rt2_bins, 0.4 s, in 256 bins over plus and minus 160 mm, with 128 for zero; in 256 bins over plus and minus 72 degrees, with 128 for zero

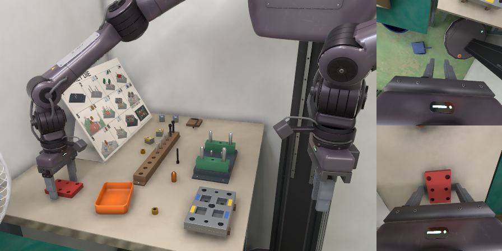R 463 -511 15, -1 1 -100, 92 38 0, 80. L 299 138 163, 1 0 -100, -86 -50 0, 24. Camera 842 251 531, -72 -57 -39, -62 79 -1

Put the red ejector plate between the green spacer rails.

0 128 128 126 128 128 128 182 128 128 128 128 128 128 199
